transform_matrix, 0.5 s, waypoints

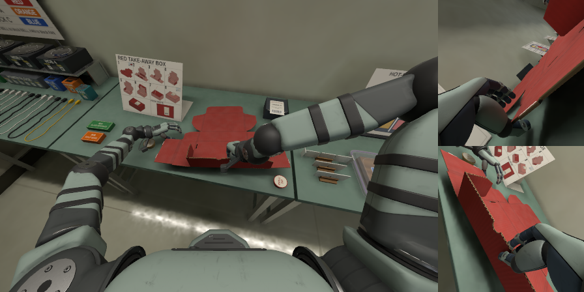R 410 -45 948, -7 5 -100, 96 29 -5, 0, tips 16 34 103, 17 44 104, 2 39 103, -10 36 100. L 616 221 852, 16 -64 -75, -37 67 -64, 43, tips 13 -11 104, 18 -67 105, 4 -68 105, -10 -68 102. Base. Head 0 54. Camera 128 1 1432, 59 0 -81, 0 -100 0
right matrix: -0.288 0.955 -0.068 0.410 0.956 0.291 0.046 -0.045 0.063 -0.052 -0.997 0.948; gripper: 0.000; thumb: 0.016 0.034 0.103; index: 0.017 0.044 0.104; middle: 0.002 0.039 0.103; ring: -0.010 0.036 0.100
left matrix: -0.916 -0.369 0.160 0.616 -0.381 0.669 -0.638 0.221 0.128 -0.645 -0.754 0.852; gripper: 0.043; thumb: 0.013 -0.011 0.104; index: 0.018 -0.067 0.105; middle: 0.004 -0.068 0.105; ring: -0.010 -0.068 0.102
base: 0.000 0.000 0.000
head: 0.001 0.942

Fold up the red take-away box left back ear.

right matrix: -0.297 0.952 -0.069 0.411 0.952 0.301 0.061 -0.045 0.079 -0.047 -0.996 0.948; thumb: 0.018 0.068 0.081; index: 0.016 0.022 0.092; middle: 0.005 0.032 0.098; ring: -0.010 0.035 0.100
left matrix: -0.915 -0.369 0.160 0.615 -0.381 0.669 -0.638 0.221 0.128 -0.645 -0.753 0.854; gripper: 0.044; thumb: 0.012 -0.010 0.104; ring: -0.010 -0.069 0.102
